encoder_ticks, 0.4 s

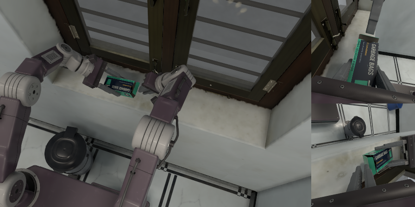R joints 4 47 72 39 62 -25, 554 -72 131, 9 56 -83, -6 83 55, 9. L joints 6 60 69 57 67 50, 558 36 88, 7 -77 -64, -99 0 -10, 56. Torso joints 744. Camera 113 -265 1073, 39 13 -91, 31 -95 0
2089,2585,2873,2494,2759,1765,9,2114,2729,2833,2694,2809,2617,56,744

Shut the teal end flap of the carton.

2072,2572,2872,2493,2762,1786,10,2113,2729,2833,2694,2809,2617,50,744
